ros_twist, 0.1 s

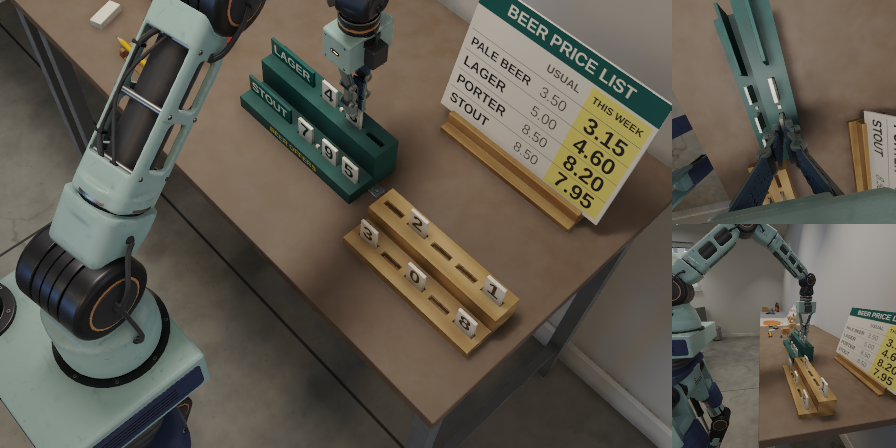R 574 121 131, 0 0 -100, 100 0 0, 5. Base. Camera -56 -502 1145, 37 39 -84, 74 -67 1

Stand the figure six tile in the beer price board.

twist: {linear: {x: -0.001, y: 0.000, z: -0.003}, angular: {x: 0.00, y: 0.08, z: 0.00}}
gripper: {position: 0.015}
cmd_vel: {linear: {x: 0.000, y: 0.000}, angular: {z: 0.00}}
